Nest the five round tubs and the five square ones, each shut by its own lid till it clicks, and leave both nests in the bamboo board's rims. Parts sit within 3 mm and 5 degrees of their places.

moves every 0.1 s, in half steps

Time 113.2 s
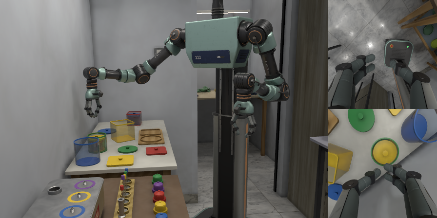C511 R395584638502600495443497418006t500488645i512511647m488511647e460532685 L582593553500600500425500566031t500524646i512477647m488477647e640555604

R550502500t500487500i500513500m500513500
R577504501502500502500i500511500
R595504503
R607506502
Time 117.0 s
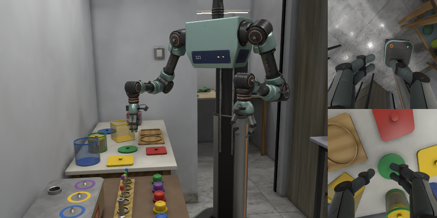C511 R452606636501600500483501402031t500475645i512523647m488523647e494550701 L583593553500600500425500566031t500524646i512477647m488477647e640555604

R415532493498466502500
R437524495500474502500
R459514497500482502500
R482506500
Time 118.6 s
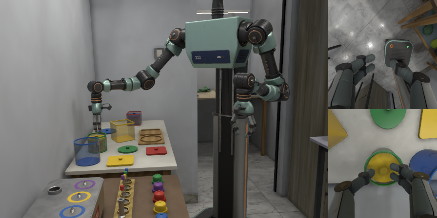C511 R400604632501600500508500400031t500475645i512523647m488523647e466540676 L582593553500600500425500566031t500524646i512477647m488477647e640555604

R484542500
R498540502
R502526500
R502512500
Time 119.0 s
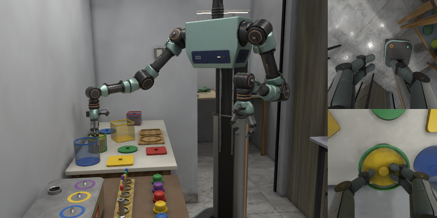C511 R397612632500600500508500400031t500475645i512523646m488523646e466540671 L583593553500600500425500566031t500524646i512477647m488477647e640555604

hold
R502504502
hold
Rt500504500i500497500m500496500
Rt500512500i500489500m500488500
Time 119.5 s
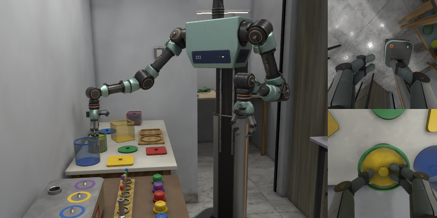C511 R397612632500600500508500400031t500475645i512523646m488523646e466540670 L583593553500600500425500566031t500524646i512477647m488477647e640555604

Ri500489500
R504506502t500506498i500496499m500496499
Rt500515493i500488495m500489495
Rt500525486i500480491m500482491
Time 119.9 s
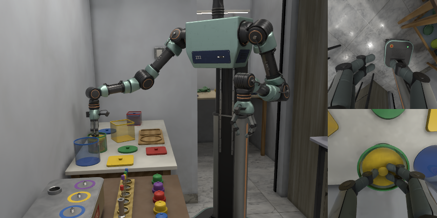C511 R397612632500600500508500400013t500484644i512516646m488513646e466540670 L583593553500600500425500566031t500524646i512477647m488477647e640555604

Rt500527485i500478490m500480490
Rt500527485i500477490m500480491
R504504502
Rm500482492
R504506502
hold
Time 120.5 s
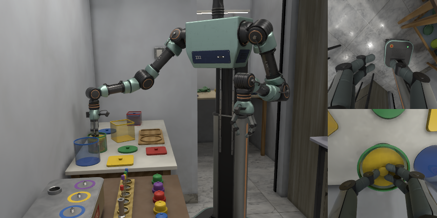C511 R397612632500600500508500400009t500486643i512515645m488511645e466540670 L583593553500600500425500566031t500524646i512477647m488477647e640555604

hold
R504502504498500500500
R504500504496500498500
R504498504496502498500
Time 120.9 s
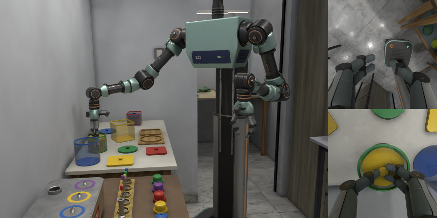C511 R397612632500600498508498400009t500487643i512515645m488511645e466540671 L582593553500600500425500566031t500524646i512477647m488477647e640555604

R506494501494502499500
R508492501
R506492501496500500500
Rt500525486i500476488m500481491
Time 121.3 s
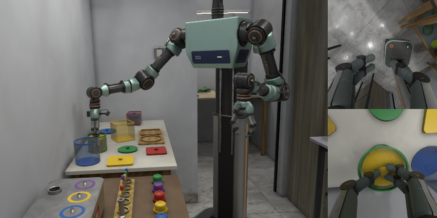C511 R398611632500600494508494400009t500487643i512515646m488511645e466540674 L582593553500600500425500566031t500524646i512477647m488477647e640555604

hold
hold
hold
hold
R502494502
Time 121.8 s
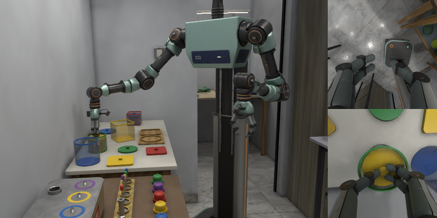C511 R398611632500600494507494400009t500487643i512515646m488511645e466540674 L582593553500600500425500566031t500524646i512477647m488477647e640555604

hold
R504494502
hold
hold
hold
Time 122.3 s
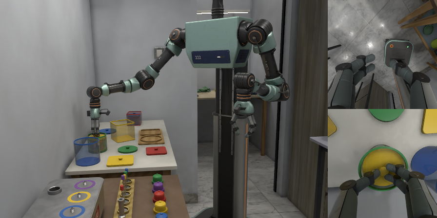C511 R398611632500600494508494400009t500487643i512515646m488511645e466540675 L582593553500600500425500566031t500524646i512477647m488477647e640555604

R500498500502500500500
R500498498502500498500
R502500498
R502502500
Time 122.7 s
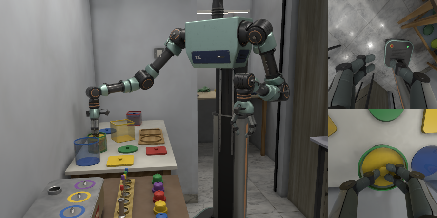C511 R398611632502600495507495400009t500487643i512515646m488511645e466540673 L582593553500600500425500566031t500524646i512477647m488477647e640555604

R502502502
R504500500
R504500500
Rt500524487i500475488
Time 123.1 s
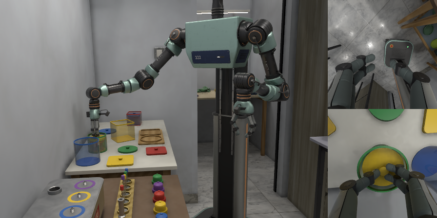C511 R398612632501600495507495400009t500487643i512515646m488511645e466540673 L583593553500600500425500566031t500524646i512477647m488477647e640555604

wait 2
R502498502t500513494i500487495m500490496
R502496502t500501500i500499500m500499500
Rt500499500i500501500m500501500
R502496500t500498500i500503500m500502500
R502494500t500497499i500503499m500503499
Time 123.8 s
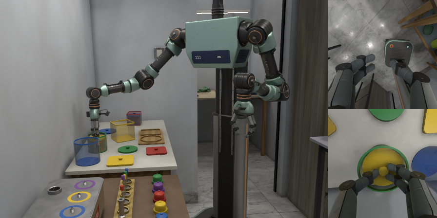C511 R398612632501600495507495400014t500484644i512518646m488514646e466540673 L582593553500600500425500566031t500524646i512477647m488477647e640555604

R502490500t500494500i500506500m500508500
R502480502t500493501m500509501
R502472502
R502468502
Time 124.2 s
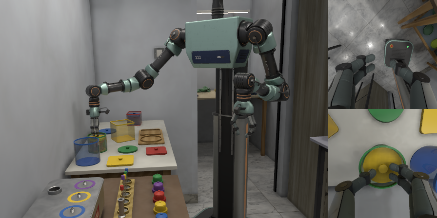C511 R398608632501600495508495400028t500478645i512523646m488522646e466539674 L582593553500600500425500566031t500524646i512477647m488477647e640555604

R502472502t500498501
R502484502
hold
hold
hold
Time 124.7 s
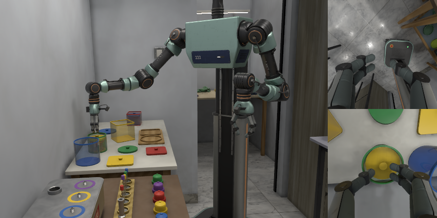C511 R398605632501600495507495400031t500476646i512523646m488523646e465539676 L582593553500600500425500566031t500524646i512477647m488477647e640555604

hold
Rt500497501i500503501m500503501
Rt500485504i500515504m500515504
Rt500467504i500532504m500533504
Rt500460500i500538500m500538500
Rt500466496i500535496m500535496
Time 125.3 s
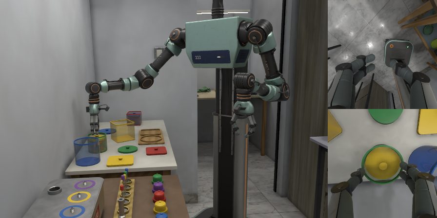C511 R398605632501600495507495400090t500445650i512552651m488552651e465539676 L582593553500600500425500566031t500524646i512477647m488477647e640555604

Rt500481496i500522496m500522496
Rt500489497
hold
Rt500498499
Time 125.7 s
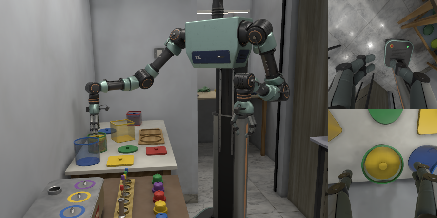C511 R398605632501600495507495400126t500424646i512574647m488574647e465539676 L582593553500600500425500566031t500524646i512477647m488477647e640555604

R512494499502502500500t500509500i500492500m500492500
R532488496502504500500t500513500i500488500m500488500
R558488494500508500500t500511499i500489499m500489499
R581494491500514500500t500509499i500490499m500490499
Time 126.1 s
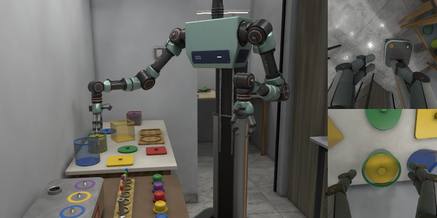C511 R402604631501600496505496400112t500435646i512564647m488564647e468541680 L582593553500600500425500566031t500524646i512477647m488477647e640555604

R595502489502516500500t500507500i500489500m500489500
R601508489502518500500t500506500i500488500m500488500
R601514487502518500500t500506500i500488500m500488500
R597518487502516498500t500506500i500488495m500488496
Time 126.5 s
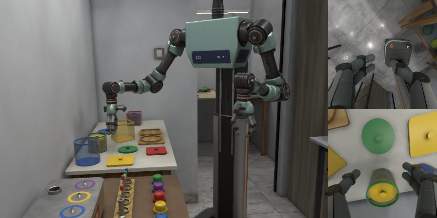C511 R423605629500600497493497400090t500444646i512550647m488551647e480548687 L583593553500600500425500566031t500524646i512477647m488477647e640555604

R599522487502516498500t500507500i500488490m500488490
R597522489502516500500t500508500i500487485m500487485
R599522489502516500500t500509496i500489488m500489488
R597522489502516500500t500510493i500490494m500490494
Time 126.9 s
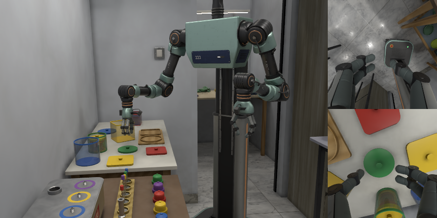C511 R444610626500600498480498402064t500452645i512533634m488533634e496556688 L582593553500600500425500566031t500524646i512477647m488477647e640555604

R597524487502518500500t500510489i500496498m500492498
R601524487502518500500t500512488i500495500
R595522489502516500500t500510491
R593522489500516500500t500508495
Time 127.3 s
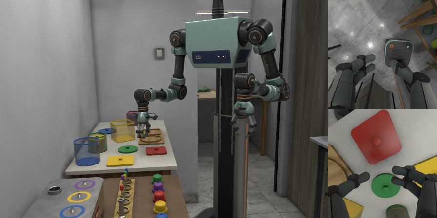C511 R466615623500600500467500406041t500467632i512526631m488524631e519560684 L583593553500600500425500566031t500524646i512477647m488477647e640555604

R579518491500514500500t500506499
R558514494502508500500t500495503i500498499m500498499
R532508496502504500500t500503500i500499500m500499500
R512502499500502500500
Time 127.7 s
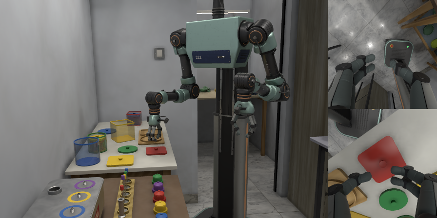C511 R481619620500600500459500409036t500471631i512523630m488523630e535560679 L583593553500600500425500566031t500524646i512477647m488477647e640555604

Rm500501500
hold
R500500502
R500512502
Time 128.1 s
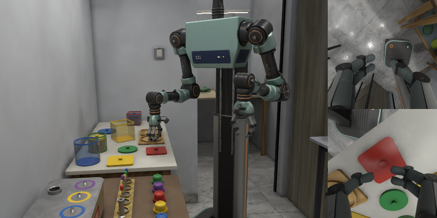C511 R482619620500600500458500409031t500475630i512523631m488524630e535560679 L583593553500600500425500566031t500524646i512477647m488477647e640555604

R500534502
R500550500
R500554500
R500546502
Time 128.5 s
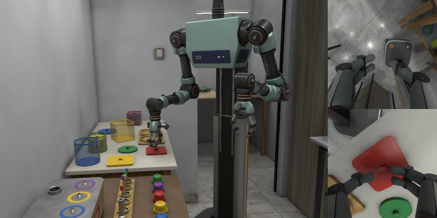C511 R482628620500600500459500409031t500476629i512523631m488524630e534560679 L583593553500600500425500566031t500524646i512477647m488477647e640555604

R500534502
R500520502
hold
Ri500501501m500500501
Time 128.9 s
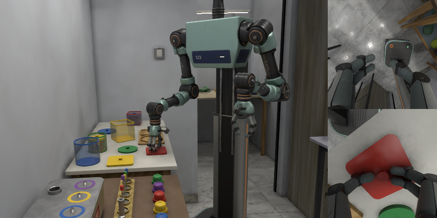C511 R482634620500600500459500409031t500476629i512523630m488523630e533560679 L583593553500600500425500566031t500524646i512477647m488477647e640555604

hold
Rt500500501
Rt500507501i500493501m500492501
Rt500512501i500489501m500489501
R500506504t500511500m500489500
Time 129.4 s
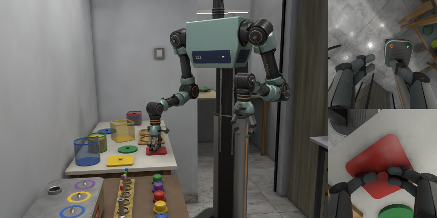C511 R482633620500600500459500409016t500483630i512516631m488516631e533560679 L583593553500600500425500566031t500524646i512477647m488477647e640555604

Rt500504497i500496498m500496498
Rt500509493i500493495m500493495
R500506502t500515489i500488492m500489492
R500504502t500514491i500489494m500490494
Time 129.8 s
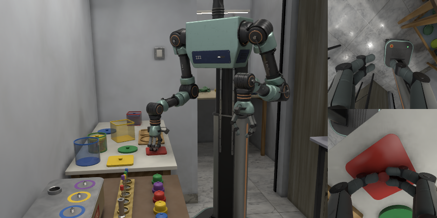C511 R482634620500600500459500409011t500485627i512514628m488513628e533560679 L583593553500600500425500566031t500524646i512477647m488477647e640555604

Rt500515492i500486494m500488495
R502504502
Rt500515492
hold
hold
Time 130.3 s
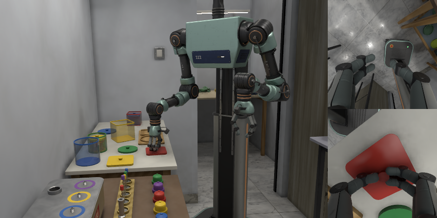C511 R482634620500600500459499409011t500485627i512514629m488513628e533560679 L583593553500600500425500566031t500524646i512477647m488477647e640555604

R502480504
R502456504500500500500
R500448500498500500500
R500452502498500500500
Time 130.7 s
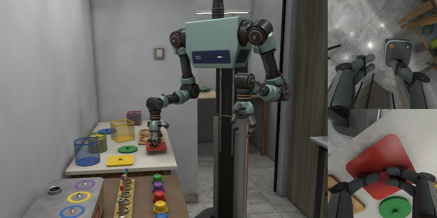C511 R482626620500600499459499409011t500486627i512514630m488513629e534560680 L583593553500600500425500566031t500524646i512477647m488477647e640555604

R500470502i500485492m500487493
hold
hold
hold
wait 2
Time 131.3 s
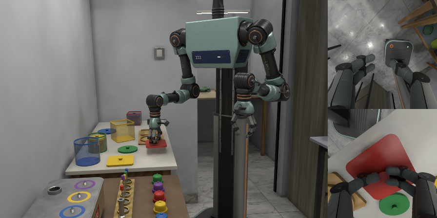C511 R482623620500600499459499409011t500486627i512514630m488513629e535560680 L583593553500600500425500566031t500524646i512477647m488477647e640555604

R500502502
hold
R498500500
hold
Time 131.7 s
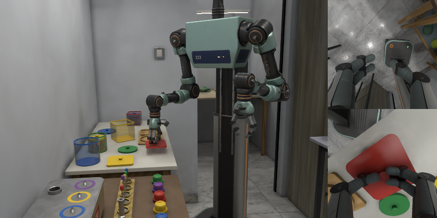C511 R481624620500600499459499409011t500486627i512514630m488513629e534560680 L583593553500600500425500566031t500524646i512477647m488477647e640555604

hold
B500499499
B497496492
B492489480
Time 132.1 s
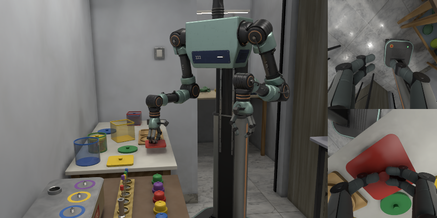C511 R481624623500600499457499410011t500486627i512514630m488513629e534560681 L581593554500600500426500567031t500524646i512477647m488477647e639555604

R500498504498500500500 B486480465
B480472452
R497500512 B475467441
B473464434
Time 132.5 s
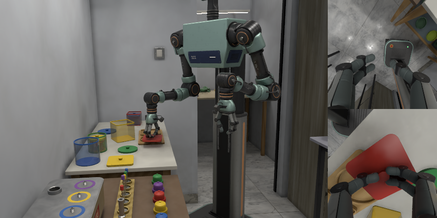C511 R475624654499600499444498417011t500486627i512514630m488513629e537560701 L564593570500600500437500578031t500524646i512477647m488477647e630555610

B471461430
B470460428
Rt500514492i500484491 B471463432
B473465434
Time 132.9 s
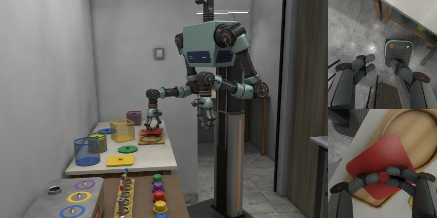C511 R476624697499600498427498432011t500486628i512514630m488513629e547560729 L544593596500600500455500589031t500524646i512477647m488477647e618555620

B477470443
B481475454
B487482468
B494490483
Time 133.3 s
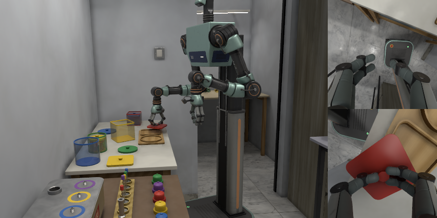C511 R482624722499600498419498441011t500486628i512514630m488513629e557560747 L537592614500600499467501594031t500524646i512477647m488477647e611555629

hold
R499498492502500500500
hold
hold
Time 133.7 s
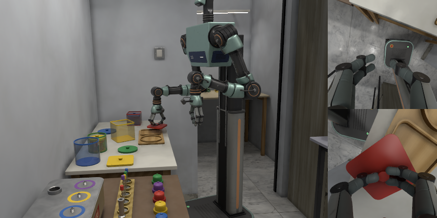C511 R481624721499600499419499441011t500486628i512514630m488513629e557560747 L536593612500600500467500594031t500524646i512477647m488477647e611555629

hold
hold
R500500502
hold
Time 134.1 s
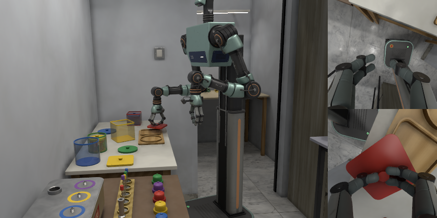C511 R481624722499600499419498441011t500486628i512514630m488513629e557560747 L536593613500600500467500594031t500524646i512477647m488477647e611555629

hold
hold
R488488515500496500500
R472476533500494500500
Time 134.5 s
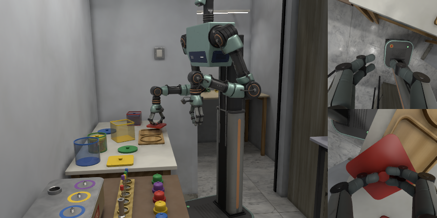C511 R479622724499600499420498440011t500486628i512514630m488513629e556560749 L536593613500600500467500594031t500524646i512477647m488477647e611555629

R453466550500490500500
R440462561500488500500
R433458568498486500500
R433458570500486500500
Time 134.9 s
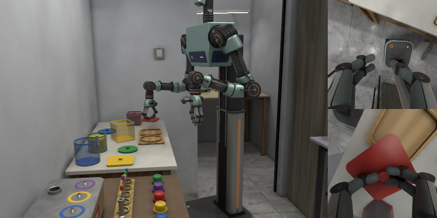C511 R466614737499600499426498433011t500486628i512514630m488513629e542559766 L536593613500600500467500594031t500524646i512477647m488477647e611555629

R431456570500486500500
R435460568500486500500
R431466570500486500500
R430472572500486500500
